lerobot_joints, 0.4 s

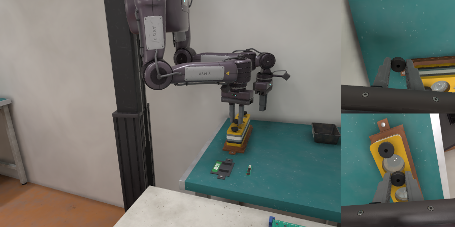R joints -5 -1 -23 95 -71 -93 -150, 324 -25 101, 0 0 -100, -90 44 0, 23. L joints 0 0 -13 91 19 -91 -27, 446 163 97, 0 0 -100, -38 -93 0, 24. Torso joints 902. Base. Camera 278 -992 446, -21 93 -31, 98 20 -5
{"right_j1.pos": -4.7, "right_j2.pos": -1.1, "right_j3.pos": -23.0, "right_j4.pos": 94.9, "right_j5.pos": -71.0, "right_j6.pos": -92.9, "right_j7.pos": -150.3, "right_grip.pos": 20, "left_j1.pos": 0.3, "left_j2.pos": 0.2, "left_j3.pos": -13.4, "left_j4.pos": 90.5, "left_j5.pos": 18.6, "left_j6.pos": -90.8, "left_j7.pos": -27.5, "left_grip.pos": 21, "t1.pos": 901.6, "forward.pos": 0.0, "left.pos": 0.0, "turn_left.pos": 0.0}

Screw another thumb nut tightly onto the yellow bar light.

{"right_j1.pos": -1.9, "right_j2.pos": -0.6, "right_j3.pos": -25.9, "right_j4.pos": 92.0, "right_j5.pos": -69.5, "right_j6.pos": -91.3, "right_j7.pos": -148.7, "right_grip.pos": 12, "left_j1.pos": 0.3, "left_j2.pos": 0.3, "left_j3.pos": -13.5, "left_j4.pos": 90.6, "left_j5.pos": 18.6, "left_j6.pos": -90.8, "left_j7.pos": -27.4, "left_grip.pos": 13, "t1.pos": 901.7, "forward.pos": 0.1, "left.pos": 0.1, "turn_left.pos": 0.0}
